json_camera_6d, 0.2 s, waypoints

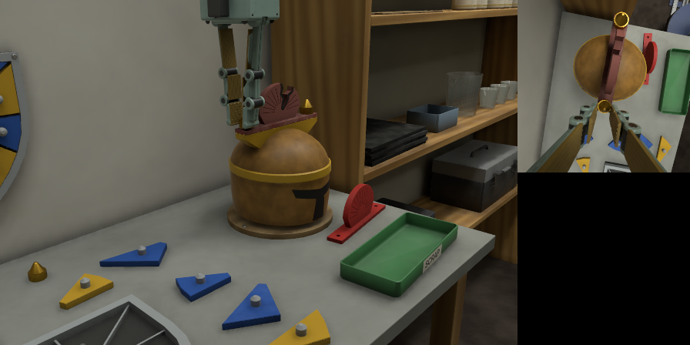R -30 -110 903, 2 95 31, 75 19 -64, 27. Camera 420, -3 -95 -32
{"arm": {"position": [-0.030, -0.110, 0.903], "rotation": [0.666, -0.243, 0.705, 0.746, 0.195, -0.637], "gripper": 0.027}}

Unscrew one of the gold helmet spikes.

{"arm": {"position": [-0.027, -0.109, 0.902], "rotation": [0.362, -0.302, 0.882, 0.932, 0.098, -0.349], "gripper": 0.014}}
